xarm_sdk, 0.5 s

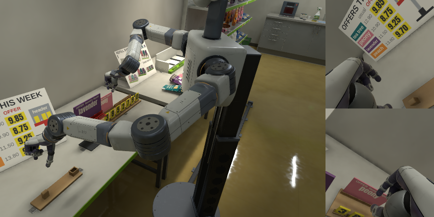R 489 -245 244, 12 -11 -99, 74 -65 16, 8, tips 15 30 124, 15 64 125, 7 43 74, -10 41 65, -21 39 59. L 705 250 191, 17 20 -97, -82 57 -2, 32, tips 15 -14 124, 15 -79 125, 6 -43 74, -10 -40 66, -21 -39 60. Base. Camera 382 920 831, -14 -84 -52, -99 12 8
right.set_servo_cartesian([488.7, -244.7, 243.7, 171.0, 0.2, 48.9])
right.set_gripper_position(71)
right.move_thumb(14.7, 30.4, 124.1)
right.move_index(15.1, 63.6, 125.1)
right.move_middle(6.6, 43.1, 73.8)
right.move_ring(-10.1, 40.7, 65.3)
right.move_little(-21.2, 39.3, 59.2)
left.set_servo_cartesian([705.0, 250.3, 191.2, -178.6, 15.0, -124.6])
left.set_gripper_position(282)
left.move_thumb(14.9, -14.4, 124.1)
left.move_index(14.9, -79.2, 125.4)
left.move_middle(6.2, -43.4, 74.3)
left.move_ring(-9.7, -40.3, 65.8)
left.move_little(-21.1, -39.0, 59.5)
base.move(0.0, 0.0, 0.0)

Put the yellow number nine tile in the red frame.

right.set_servo_cartesian([430.9, -341.8, 185.0, 168.8, 0.4, 48.9])
right.set_gripper_position(73)
right.move_thumb(14.6, 30.5, 124.1)
right.move_index(15.8, 63.3, 125.0)
right.move_middle(6.5, 43.2, 74.0)
right.move_ring(-10.2, 40.9, 64.8)
right.move_little(-20.9, 39.3, 59.2)
left.set_servo_cartesian([705.4, 250.5, 191.3, -178.7, 15.0, -124.6])
left.set_gripper_position(285)
left.move_thumb(14.9, -14.6, 124.1)
left.move_index(14.9, -79.1, 125.4)
left.move_middle(6.2, -43.6, 73.7)
left.move_ring(-9.8, -40.3, 65.3)
left.move_little(-20.9, -38.9, 59.6)
base.move(-0.1, -0.1, 0.0)
